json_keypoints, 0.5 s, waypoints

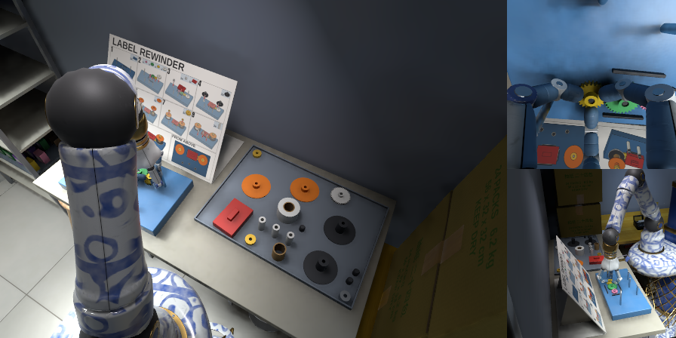R 462 125 41, 1 0 -100, 69 72 0, 22, tips 0 -19 132, 16 9 132, -16 9 132. Camera -12 -192 756, 61 5 -79, 12 -99 4
{"arm": {"points": [461.5, 125.6, 161.2, 447.8, 110.2, 41.2, 476.6, 140.3, 41.2], "thumb": [0.0, -19.2, 131.6], "index": [16.2, 8.9, 132.0], "middle": [-16.5, 9.1, 132.0]}}

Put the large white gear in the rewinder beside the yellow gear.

{"arm": {"points": [460.9, 125.0, 225.6, 446.4, 108.7, 105.5, 476.9, 140.7, 105.6], "thumb": [0.0, -20.2, 132.6], "index": [17.5, 10.1, 133.1], "middle": [-17.7, 10.2, 133.0]}}
